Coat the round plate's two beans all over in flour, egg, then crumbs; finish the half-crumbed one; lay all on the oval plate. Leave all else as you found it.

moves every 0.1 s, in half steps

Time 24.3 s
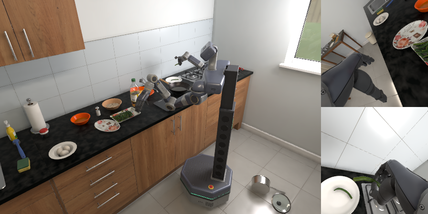C530 R542687823487591540482458589000t517535606i519555608m506545565r490541558l478542552e618689751 L452697598499600503568499573096t515512623i521394624m504394625r487393622l472396602e511710628

R527406484527500508500e528486494
R525412484527500508500e526486494
R521430487521500509500
R515452491514500505500
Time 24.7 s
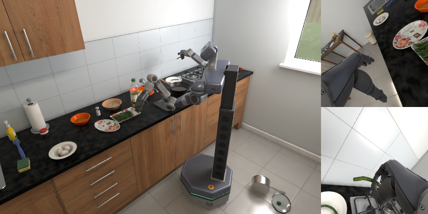C530 R547668821481581556485442580000t517535606i519555608m506545565r490541558l478542552e623686750 L452697597499600503568499573096t515512623i521394624m504394625r487393622l472396602e511710628

R508474494
hold
hold
hold
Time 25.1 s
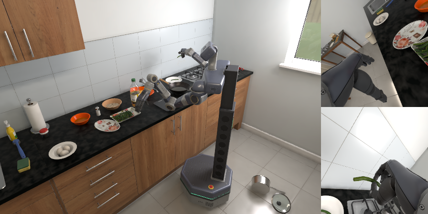C530 R548665821481579558486439578000t517535606i519555608m506545565r490541558l478542552e624685750 L452697598499600503568499573096t515512623i521394624m504394625r487393622l472396602e511710628

hold
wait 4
B501501501
B503505502
B507510505
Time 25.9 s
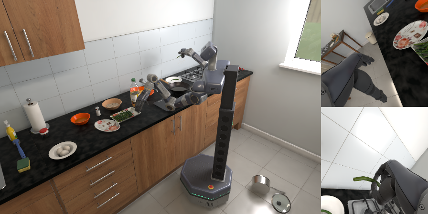C530 R547665820480579558485439578000t517535606i519555608m506545565r490541558l478542552e622685749 L452697597499600503568499574096t515512623i521394624m504394625r487393622l472396602e510710627

B511516508
B514522511
B518528514
B521532517
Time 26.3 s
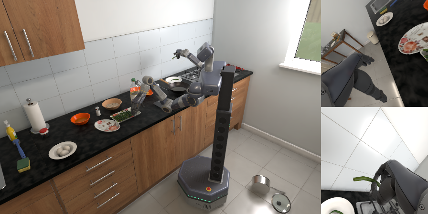C530 R531665812478579557483439578000t517535606i519555608m506545565r490541558l478542552e609685744 L443697586499600503565499576096t515512623i521394624m504394625r487393622l472396602e501710618

B524536519
B527541521
B530545522
R500496494 B532549524
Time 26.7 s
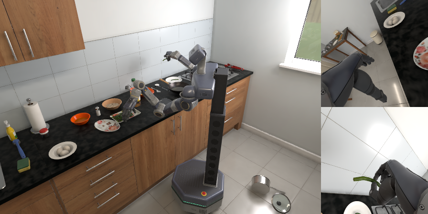C530 R502665795475579556478439576000t517535606i519555608m506545565r490541558l478542552e585685732 L429697564499600502560499580096t515512623i521394624m504394625r487393622l472396602e485710600

B533552527
B535555528
B537557529
B538559530
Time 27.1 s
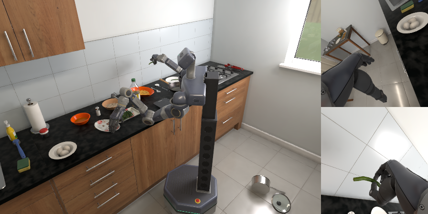C530 R465665769470579553472439574000t517535606i519555608m506545565r490541558l478542552e553685713 L412697533499600502553499585096t515512623i521394624m504394625r487393622l472396602e464710573

B538560530
B538560530
B538560531
B538560531
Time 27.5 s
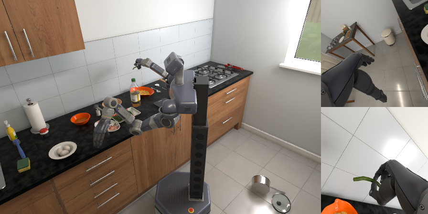C530 R427665737466579550465439571000t517535606i519555608m506545565r490541558l478542552e519685690 L396697497498600502545499589096t515512623i521394624m504394625r487393622l472396602e444710542

B538559529
B537557528
B535554528
B533551527
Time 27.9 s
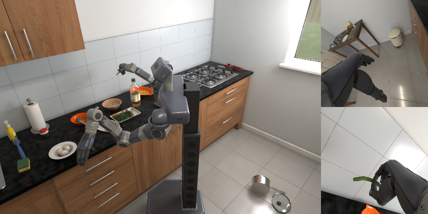C530 R393665704461579547458439568000t517535606i519555608m506545565r490541558l478542552e490685665 L384698461498600502537499593096t515512623i521394624m504394625r487393622l472396602e428710511

R506498500500500502500 B532548525
B530545523
Rt501503499i501496497r500501499 B527541521
B523537518
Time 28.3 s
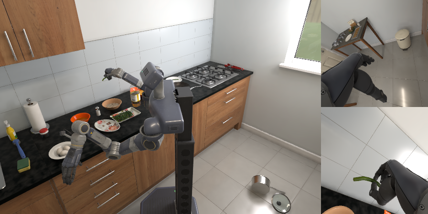C530 R368665675457579544454439565000t517535606i519555608m506545565r490542558l478542552e468686643 L376697432498600502530499595096t515512623i521394624m504394625r487393622l472396602e417710485

B520532516
B518526514
B515521511
B511516508
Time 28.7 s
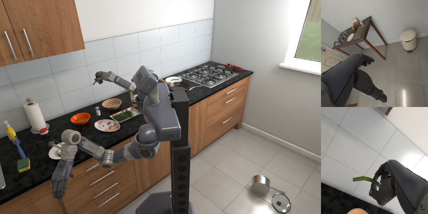C530 R355665656456579543451439562000t518535606i519555607m506545565r490542557l478542552e455686629 L373697414498600502526498597096t515512623i521394624m504394625r487393622l472396602e412710469

B506510505
B503504502
hold
hold
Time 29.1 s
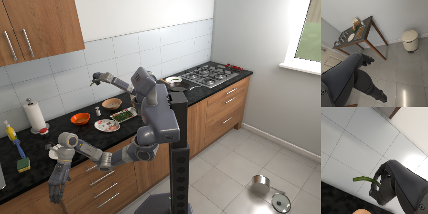C530 R352665652455579542451439562000t518535606i519555607m506545565r490542557l478542552e453686626 L373697410498600502525499597096t515512623i521394624m504394625r487393622l472396602e410710465

hold
hold
hold
hold
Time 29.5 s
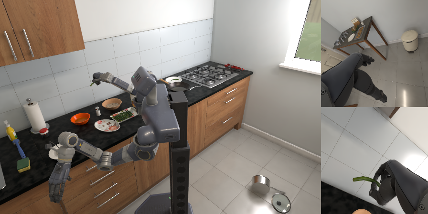C530 R352665653455579542451439562000t518535606i519555607m506545565r490542557l478542552e452686626 L372697411498600502525499597096t515512623i521394624m504394625r487393622l472396602e410710465

hold
hold
hold
R506510508491500490500
